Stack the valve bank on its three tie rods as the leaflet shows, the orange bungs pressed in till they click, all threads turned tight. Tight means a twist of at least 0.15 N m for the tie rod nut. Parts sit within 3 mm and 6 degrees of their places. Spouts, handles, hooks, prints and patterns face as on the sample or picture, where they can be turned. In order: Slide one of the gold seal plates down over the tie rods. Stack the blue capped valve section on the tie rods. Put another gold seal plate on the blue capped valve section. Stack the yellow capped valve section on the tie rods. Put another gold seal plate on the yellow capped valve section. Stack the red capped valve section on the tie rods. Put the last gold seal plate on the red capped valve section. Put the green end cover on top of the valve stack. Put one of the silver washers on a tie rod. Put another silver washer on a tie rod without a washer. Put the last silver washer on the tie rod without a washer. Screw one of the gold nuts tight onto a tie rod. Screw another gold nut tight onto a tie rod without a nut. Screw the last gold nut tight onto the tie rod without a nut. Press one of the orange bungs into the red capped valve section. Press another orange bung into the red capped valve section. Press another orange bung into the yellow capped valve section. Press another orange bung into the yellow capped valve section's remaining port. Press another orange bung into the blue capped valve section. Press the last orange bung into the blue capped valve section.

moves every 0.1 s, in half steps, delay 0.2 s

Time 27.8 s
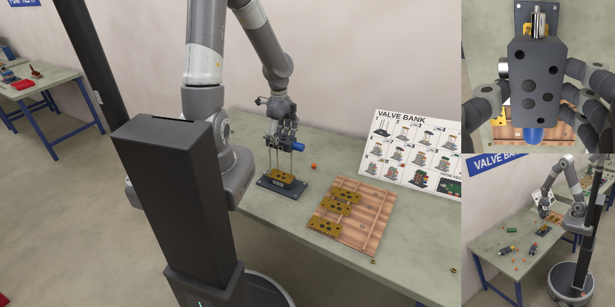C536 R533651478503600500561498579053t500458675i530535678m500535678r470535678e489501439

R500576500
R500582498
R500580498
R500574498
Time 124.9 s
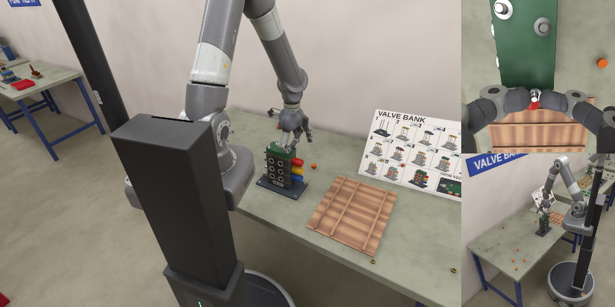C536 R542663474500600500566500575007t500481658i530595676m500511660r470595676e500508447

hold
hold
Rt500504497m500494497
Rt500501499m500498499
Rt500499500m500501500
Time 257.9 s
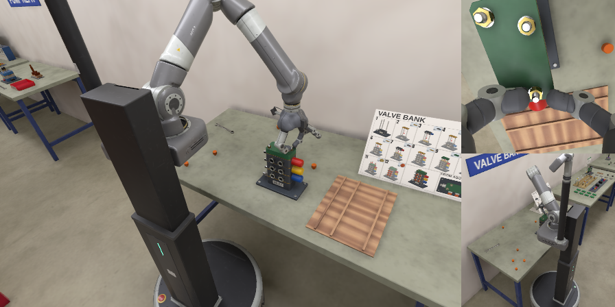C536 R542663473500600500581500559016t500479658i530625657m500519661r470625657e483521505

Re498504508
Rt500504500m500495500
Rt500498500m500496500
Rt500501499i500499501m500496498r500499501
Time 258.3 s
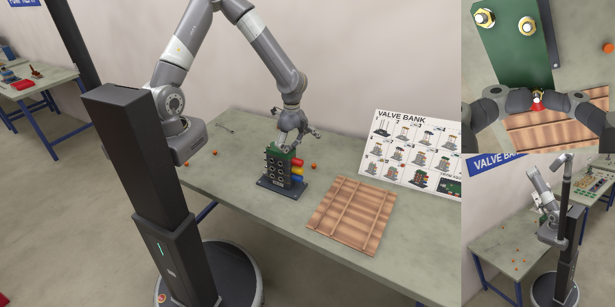C536 R542663473500600500581500559007t500483658i530625657m500513660r470625657e483522506

Rt500502498i500496504r500496504
R500502498500506500500t500504498i500495505m500496497r500494505
R500500498500538500500i500495504m500495498r500495504
R500500498500572500500t500504498i500498502m500494497
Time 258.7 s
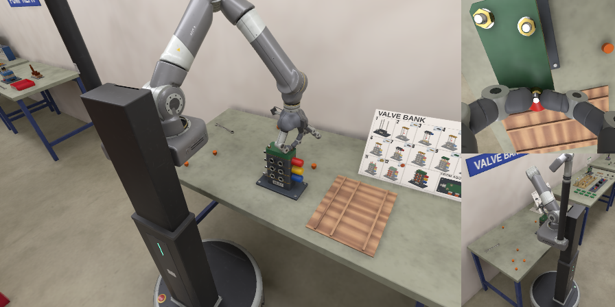C536 R542663473500600500581500558006t500483658i530623659m500512660r470623659e483522506

R500502500500588500500t500505498i500499501m500493497r500496503
R500502500500592500500i500497502m500491496r500496503e493538550
R500502498500590500500t500506497i500498501m500490495r500496503
R500502498500590500500t500507497i500499501r500497502
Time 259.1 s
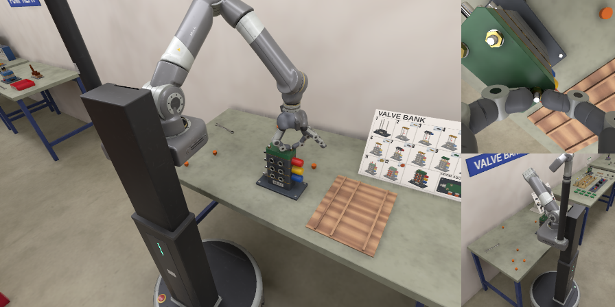C536 R542663473500600500600500507008t500482658i530620662m500513660r470617663e482526512

R500502498500590500500t500507496i500496503m500489494r500497502
R500502500500590500500e495546544
R500502500500590500500t500508496i500498501m500488494r500497502
R498502500500584500500t500509495i500498501m500487493
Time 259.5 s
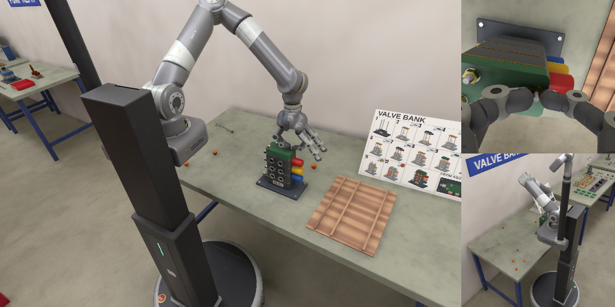C536 R542663472500600500581500441007t500482658i530616665m500513660r470613666e480534522

R498502498500552500500i500497502m500486492r500497502
Rt500510494i500496503m500485491
R500502500
Rt500511494i500497502m500484490r500498502
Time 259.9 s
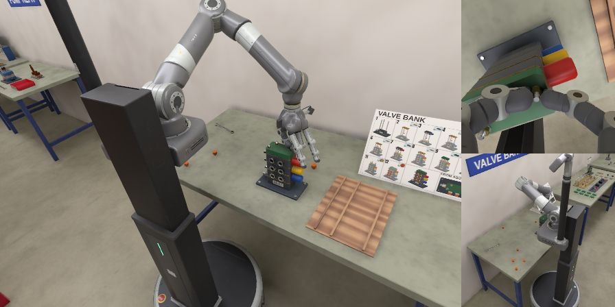C536 R542663472500600500544500410007t500482658i530612667m500513660r470611667e479542529

Rt500508496m500487493r500498501
Rt500503499i500500499m500495498r500499500
Rt500499500i500502499m500501500r500501499
Rt500498500m500502500
Rt500496500m500504500
Rt500495500m500505500
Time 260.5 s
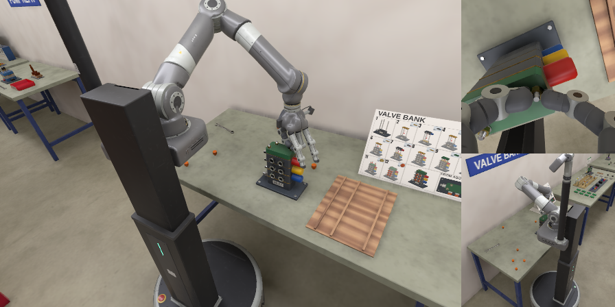C536 R542663472500600500544500410008t500482658i530611668m500513660r470609668e479542529

Rt500498500i500503497m500504500r500504497
Ri500508494r500509494
Ri500510492r500511492
Ri500509493r500509493
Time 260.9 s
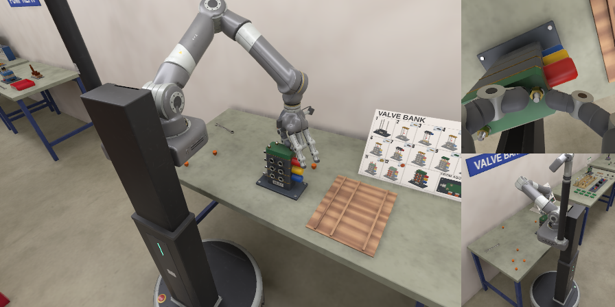C536 R542663472500600500544500410016t500478658i530612667m500518660r470612667e479543529

Ri500506495r500506495
hold
Ri500502498r500502498
R500500500500494500500t500501499r500501499
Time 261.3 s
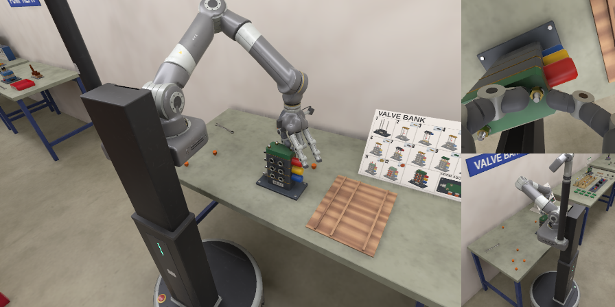C536 R542663472500600500544500410017t500479658i530623659m500519661r470623658e479543529

R500498500500460500500i500501499e502482486
R500498500500424500500
R500496500500416500500
R500496500500426500500e503464468
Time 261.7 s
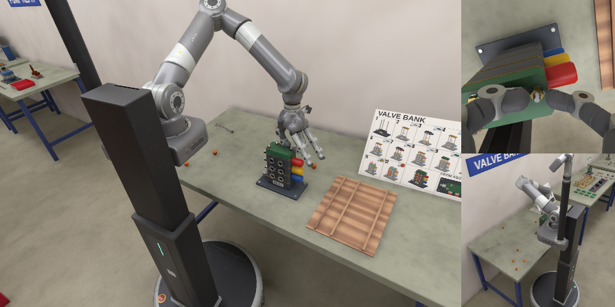C536 R542663473500600500562500422016t500479658i530624657m500519661r470624657e480541528

R500498502500456500500
R500500502500486500500
hold
hold
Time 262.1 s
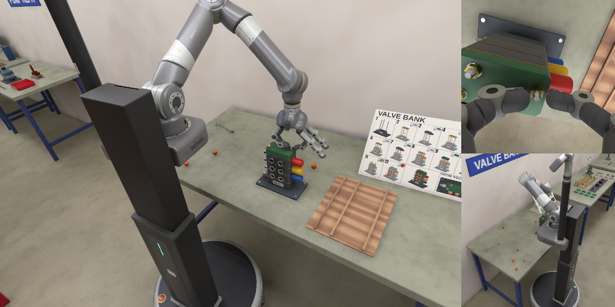C536 R542663473500600500590500457016t500479658i530625657m500519661r470624657e480533521

R500500500502500500500t500505500m500494499
R500500500502498500500
R500500500500498500500m500495500
Rt500504500m500495500
Rt500498500m500495500
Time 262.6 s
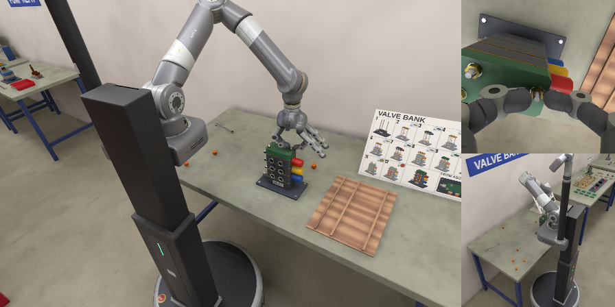C536 R542663473500600501590500457009t500482658i530625657m500515660r470624657e481533520

Rt500501499m500496498
Rt500508494i500494505m500485490r500494505
R500500500500502500500t500515490i500493506m500477483r500493506
R500500500500518500500t500517489i500492506m500474481r500492506
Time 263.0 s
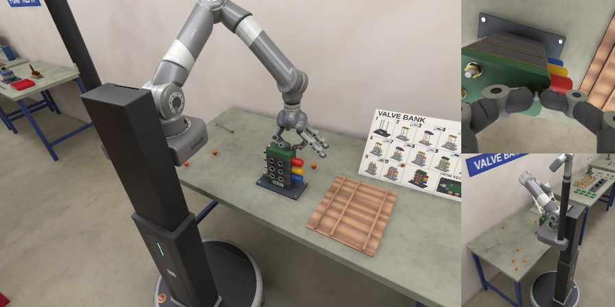C536 R542663473500600500591500458006t500482658i530625657m500512661r470624657e480533520

R500500498500530500500t500519489i500492506m500472480r500492506
R500500500500522500500i500492506r500492506
Ri500492505r500492505
R500500500i500492505r500492505
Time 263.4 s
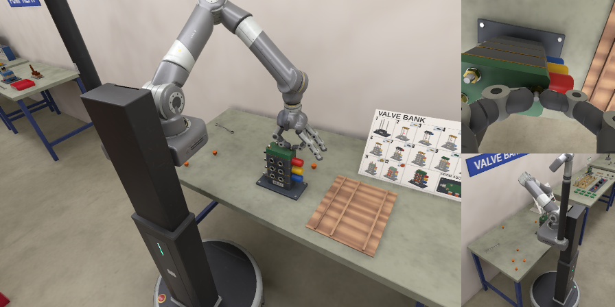C536 R542663473500600500585500447006t500483658i530616664m500512661r470616664e480534522

Ri500492505r500492505
R500500500500504500500i500492505r500492505
R500500498500524500500i500492505m500471479r500492505
R500500498500542500500i500493504r500493504e496526524
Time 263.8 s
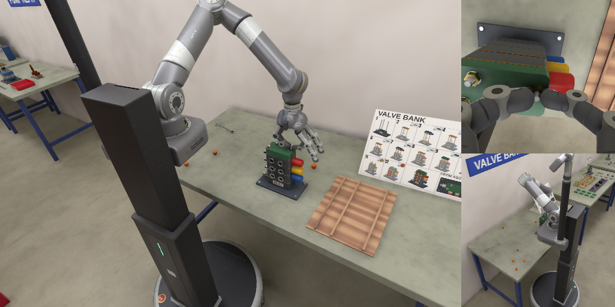C536 R542662473500600500583500445005t500484658i530606670m500512661r470606670e480534522

R500500498500530500500
R500500500500512500500
hold
hold
